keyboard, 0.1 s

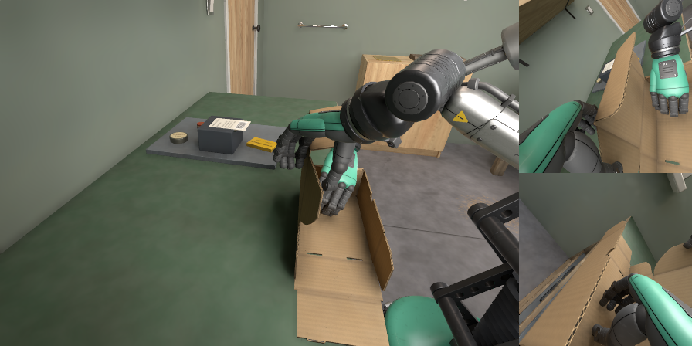R 169 406 544, -30 95 5, -14 0 -99, 30, tips 15 25 124, 21 69 125, 4 70 125, -13 70 121, -27 72 110. L 85 240 399, -21 97 9, 45 18 -87, 58, tips 15 -10 124, 21 -83 125, 4 -84 125, -12 -84 122, -27 -86 110. Base. Camera 425, 1 51 86, 100 -2 0

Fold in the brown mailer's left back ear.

R> z7 index 0 1 0 L> a6 k1 e4 x1
